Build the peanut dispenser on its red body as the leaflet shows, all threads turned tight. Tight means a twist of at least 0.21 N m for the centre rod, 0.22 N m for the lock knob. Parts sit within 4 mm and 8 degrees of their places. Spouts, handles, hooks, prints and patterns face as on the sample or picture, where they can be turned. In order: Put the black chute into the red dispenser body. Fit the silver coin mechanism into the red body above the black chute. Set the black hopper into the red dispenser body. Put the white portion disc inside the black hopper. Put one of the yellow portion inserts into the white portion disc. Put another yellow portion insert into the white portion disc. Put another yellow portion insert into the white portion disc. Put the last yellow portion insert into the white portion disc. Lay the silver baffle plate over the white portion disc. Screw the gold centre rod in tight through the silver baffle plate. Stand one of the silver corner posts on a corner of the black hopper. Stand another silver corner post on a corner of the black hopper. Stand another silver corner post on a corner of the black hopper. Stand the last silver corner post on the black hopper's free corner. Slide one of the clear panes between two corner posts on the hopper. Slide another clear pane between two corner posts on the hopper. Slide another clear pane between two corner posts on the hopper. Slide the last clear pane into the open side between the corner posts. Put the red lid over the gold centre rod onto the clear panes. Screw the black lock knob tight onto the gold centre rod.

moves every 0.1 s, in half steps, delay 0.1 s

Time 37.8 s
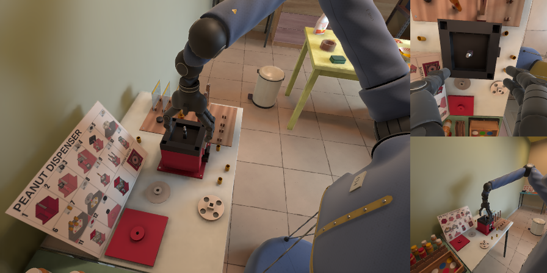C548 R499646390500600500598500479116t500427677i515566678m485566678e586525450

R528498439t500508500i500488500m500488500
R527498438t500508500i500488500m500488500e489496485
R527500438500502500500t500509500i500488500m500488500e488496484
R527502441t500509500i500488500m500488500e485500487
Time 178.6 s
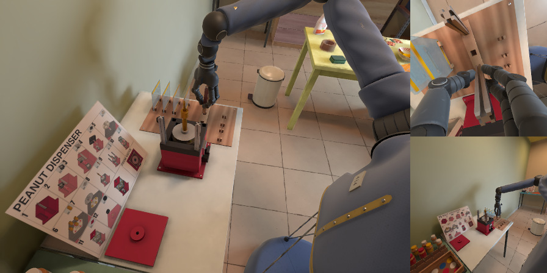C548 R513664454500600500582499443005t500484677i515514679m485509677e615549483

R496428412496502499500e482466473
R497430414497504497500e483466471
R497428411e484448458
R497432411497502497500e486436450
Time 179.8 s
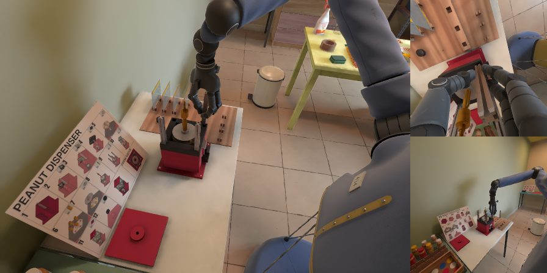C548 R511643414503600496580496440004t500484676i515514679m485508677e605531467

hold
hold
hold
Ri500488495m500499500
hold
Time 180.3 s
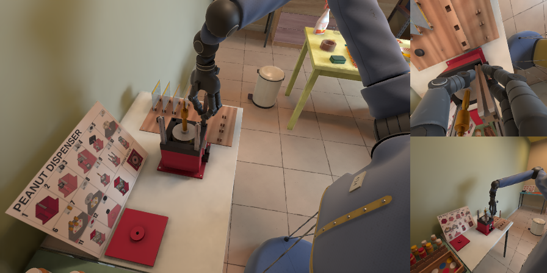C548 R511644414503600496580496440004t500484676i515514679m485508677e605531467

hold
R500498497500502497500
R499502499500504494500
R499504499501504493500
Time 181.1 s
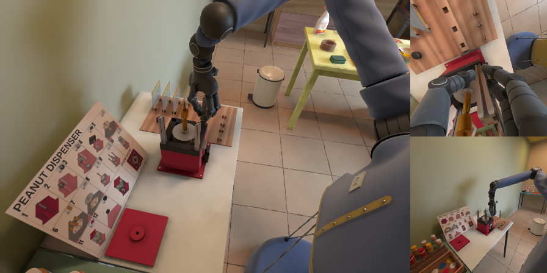C548 R511646414507600496578493438004t500484676i515514679m485509677e602532466

R501508496
R500508497
R500506497
R501506496
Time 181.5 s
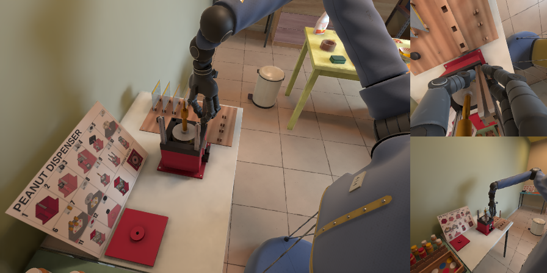C548 R511648415507600496578493438004t500484676i515514679m485509677e601533467

R501506496
R501506499
R501506499
R500504497
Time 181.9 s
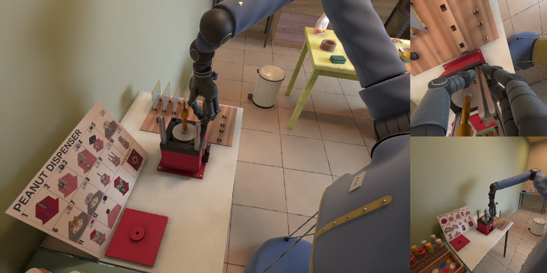C548 R511650414507600496578493438004t500484676i515514679m485509677e600534467

R500500497
hold
hold
R500498497500498500500t500504499i500494498m500499500
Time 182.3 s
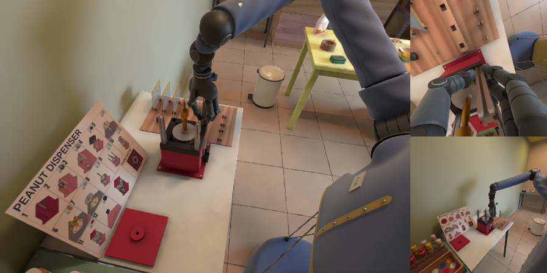C548 R511651414506600496578493438004t500484676i515514679m485509677e600535468

R500498497500496500500t500499500i500499500m500499500
R501496496t500498500i500501500m500502500
R503492497t500497500i500503500m500503500
R501478499t500497500i500504500m500505500
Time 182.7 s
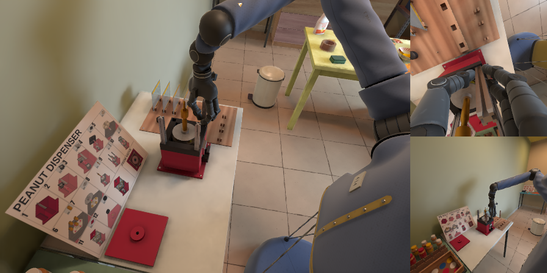C548 R511650414507600496579492440007t500482677i515515679m485509677e600535467

R500460497t500492500i500509499m500512500e511480491
R501436496t500485500i500515499m500519500e516468485
R501418496500502500500t500486500i500515499m500520500e520464481
R501410499e524454473
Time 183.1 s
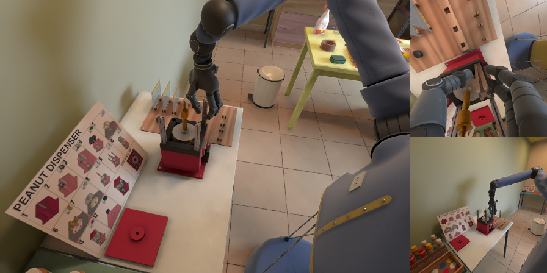C548 R511641414506600496579493440030t500472677i515526678m485523678e602530466

R502412504e529436456
R503416524e535440462
R505428545501500501500
R508452575
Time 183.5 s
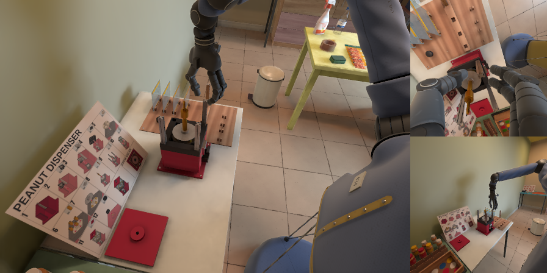C548 R511623418506600496579493439045t500465677i515533678m485533678e610518458

R509476594501498501500
R508490602503498503500m500500501e529504516
R509496603e526504516
R510500601504498501500e522510517
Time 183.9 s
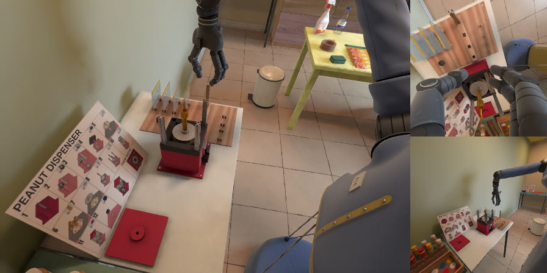C548 R513618439504600496580494440046t500465677i515534678m485534678e618517461

R510508599504498501500e519516523
R510526596503498503500e515524528
R509542592504498504500
R508560583
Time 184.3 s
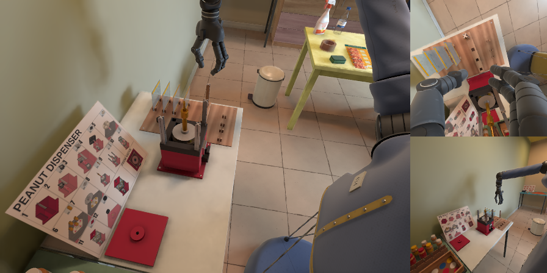C548 R515622460503600497581496441046t500465677i515534678m485533678e623519465

R506572571504498501500e502556548
R506582562503496503500e501560550
R507582555
R506572544503498503500
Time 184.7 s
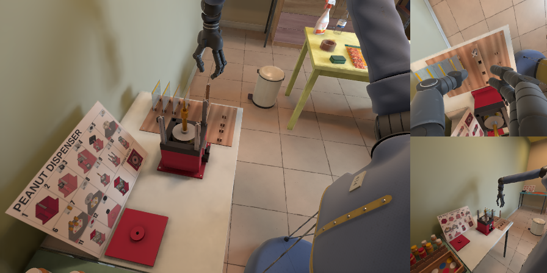C548 R516638476502600498582498443046t500465677i515534678m485533678e624530474

R506560532
R502544518503500503500
R500528506
R501512499
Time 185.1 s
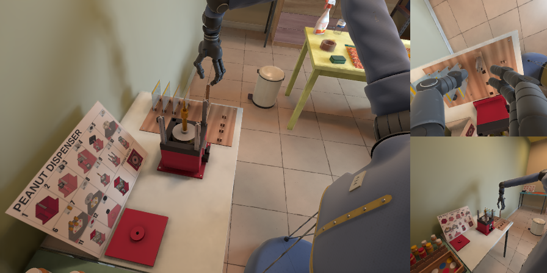C548 R517651483501600500582499443046t500465677i515534678m485533678e624537480

hold
hold
hold
R500512497t500505500i500495500m500494500e495522512
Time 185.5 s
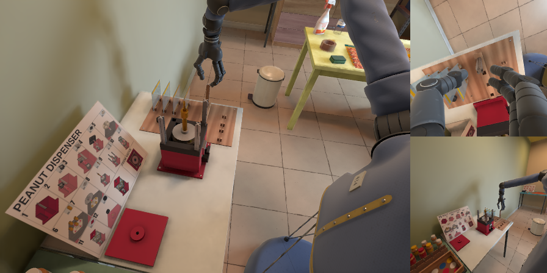C548 R517652483500600500582500443046t500465677i515534678m485533678e625539480

R500530497e493542523
R501552499t500505500i500495500m500494500e490550526
R500564497500498500500t500505500i500495500m500494500e488544522
R500572497t500505500i500495500m500494500e487550523
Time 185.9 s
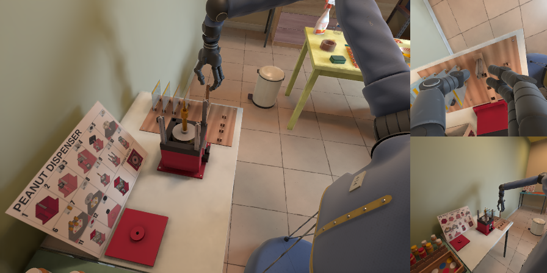C548 R517661483500600500582500443035t500470677i515529678m485528678e624545484

R501572496t500505500i500495500m500494500e490566532
R501562499t500505500i500495500m500494500e493562529
R501550499t500505500i500495500m500494500
R500536497t500505500i500495500m500494500
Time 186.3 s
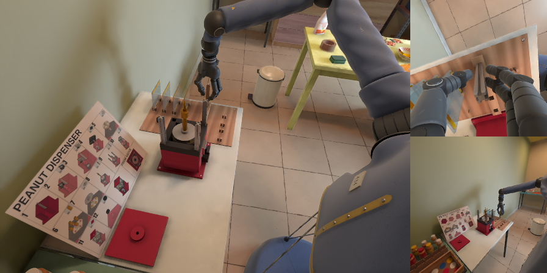C548 R517676483501600500583499444023t500476677i515523678m485521679e622556489

R501524496t500505500i500495500m500494500
R501510496t500505500i500495500m500494500
Rt500505500i500495500m500494499
Rt500505500i500495500m500494499
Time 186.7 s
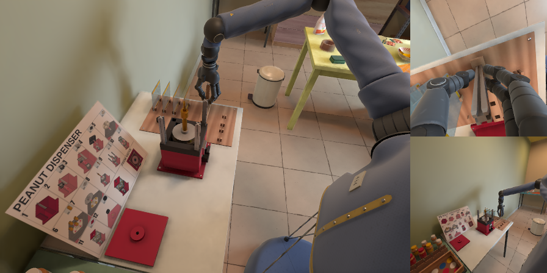C548 R517681483500600500583500444009t500483677i515517678m485513678e621559490

R501496499t500502500i500498500m500494500
Rt500499500i500500499m500495500
Rt500503498i500496498m500499499
Rt500507497i500494498m500498498
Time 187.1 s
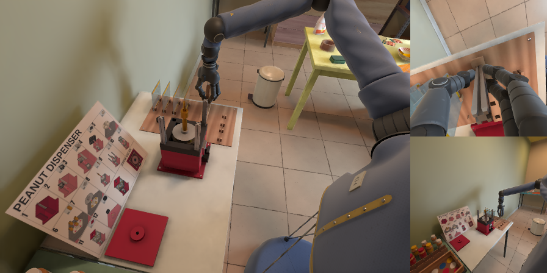C548 R517680483500600500583500444006t500483677i515517678m485508678e621559490

Rt500509497i500493498m500498498
Rt500506498i500495499m500499499
Ri500494498
Ri500493498
